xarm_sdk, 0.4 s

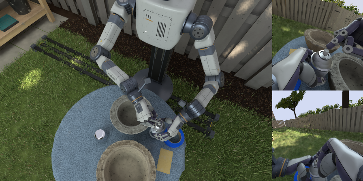R 569 242 201, -11 78 -61, 88 37 31, 0, tips 21 44 80, 17 47 124, 6 43 74, -10 40 66, -22 38 60. L 571 245 102, 24 -76 -60, -95 -30 0, 59, tips 15 -9 124, 21 -81 125, 4 -83 126, -13 -82 122, -28 -78 109. Base. Camera 823 250 898, -44 -23 -87, -48 88 1
right.set_servo_cartesian([569.0, 242.3, 201.0, 153.3, -46.7, 132.8])
right.set_gripper_position(0)
right.move_thumb(21.0, 44.3, 80.1)
right.move_index(17.2, 47.4, 124.4)
right.move_middle(6.2, 43.5, 74.4)
right.move_ring(-10.1, 40.0, 66.0)
right.move_little(-22.4, 38.4, 59.6)
left.set_servo_cartesian([570.6, 245.3, 102.5, 179.8, -53.0, -72.2])
left.set_gripper_position(519)
left.move_thumb(15.2, -8.6, 124.2)
left.move_index(20.7, -81.3, 125.5)
left.move_middle(3.9, -83.1, 125.5)
left.move_ring(-12.8, -81.7, 121.5)
left.move_little(-27.6, -77.9, 108.9)
base.move(0.0, 0.0, 0.0)

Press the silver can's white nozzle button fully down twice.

right.set_servo_cartesian([555.4, 205.8, 243.9, 153.3, -46.6, 132.9])
right.move_thumb(20.9, 44.4, 80.0)
right.move_index(16.7, 48.5, 124.9)
right.move_middle(6.3, 43.0, 74.7)
right.move_ring(-10.1, 40.0, 65.9)
right.move_little(-22.4, 38.4, 59.5)
left.set_servo_cartesian([570.2, 245.5, 102.7, 179.9, -53.0, -72.1])
left.set_gripper_position(812)
left.move_thumb(15.1, 8.5, 123.2)
left.move_index(20.7, -99.7, 125.4)
left.move_middle(3.4, -101.6, 125.5)
left.move_ring(-12.8, -98.2, 121.5)
left.move_little(-27.6, -95.4, 106.5)
base.move(0.0, -0.1, 0.0)
